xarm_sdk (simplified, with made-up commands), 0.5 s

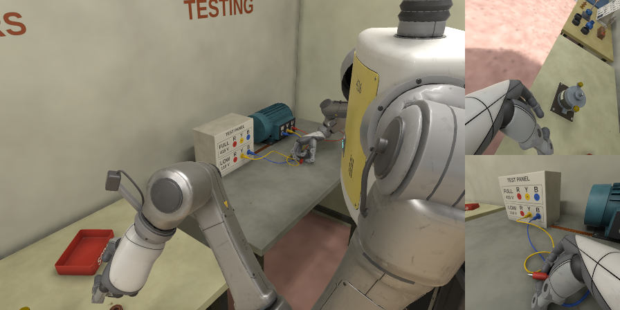R 197 -692 4, 14 59 -80, 97 -22 0, 8, tips 17 34 122, 18 68 123, 7 47 80, -11 43 71. L 542 186 225, 72 -39 -57, 1 -82 58, 9, tips 17 -33 122, 18 -69 123, 7 -47 80, -11 -44 71. Base. Camera 216 548 649, 20 -87 -45, -98 -20 -4
right.set_servo_cartesian([196.9, -692.1, 4.4, 179.9, -37.1, 77.1])
right.set_gripper_position(63)
right.move_thumb(16.9, 33.8, 121.9)
right.move_index(18.1, 68.4, 123.5)
right.move_middle(7.2, 46.9, 80.1)
right.move_ring(-11.0, 43.4, 71.4)
left.set_servo_cartesian([542.5, 185.7, 225.0, 134.6, -35.9, 31.4])
left.set_gripper_position(76)
left.move_thumb(16.7, -32.7, 122.2)
left.move_index(18.3, -69.1, 123.4)
left.move_middle(7.1, -47.3, 79.8)
left.move_ring(-11.2, -43.8, 71.0)
base.move(0.0, 0.0, 0.0)

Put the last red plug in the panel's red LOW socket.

right.set_servo_cartesian([196.4, -692.2, 3.1, 180.0, -37.1, 77.1])
right.set_gripper_position(5)
right.move_thumb(17.7, 39.0, 121.8)
right.move_index(19.0, 61.7, 123.5)
right.move_middle(7.1, 47.0, 80.3)
right.move_ring(-10.9, 43.5, 71.5)
left.set_servo_cartesian([542.5, 185.4, 225.1, 134.6, -35.9, 31.4])
left.set_gripper_position(78)
left.move_thumb(16.6, -32.9, 122.1)
left.move_index(17.7, -68.9, 123.2)
left.move_middle(7.1, -47.7, 79.4)
left.move_ring(-11.2, -43.7, 71.1)
